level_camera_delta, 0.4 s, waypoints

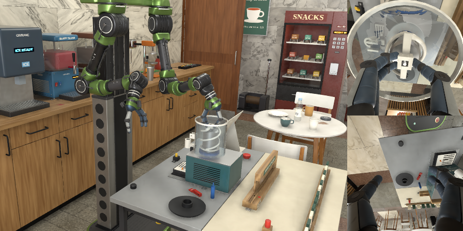R -169 532 1558, 16 98 -9, 52 -1 85, 100, tips 0 -59 145, 12 58 147, -12 58 146. L 214 547 1667, -2 100 0, 88 2 -47, 24, tips 0 20 144, 12 -20 146, -12 -21 146. Base. Camera 1623, 1 29 96, 100 -3 0

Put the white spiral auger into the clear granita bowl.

R500500500500500500501t500500500i500500500m500500500 L499507500500500500485t500476490i500521492m500521492 B500500500
